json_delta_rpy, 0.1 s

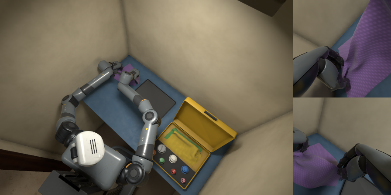R 672 188 105, 6 15 -99, 99 -10 5, 0, tips 17 41 122, 24 55 124, 6 58 123, -14 43 57. L 705 365 17, 7 13 -99, -97 24 -3, 37, tips 17 -19 123, 26 -73 125, 6 -72 125, -13 -40 65. Camera 102 -263 1261, 37 21 -91, 50 -87 0

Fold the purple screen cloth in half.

{"left": {"position": {"x": 0.0, "y": 0.0, "z": 1.0}, "thumb": {"thumb_x": -0.9, "thumb_y": 0.1, "thumb_z": 1.0}, "middle": {"middle_x": 0.0, "middle_y": -1.1, "middle_z": 0.0}}}
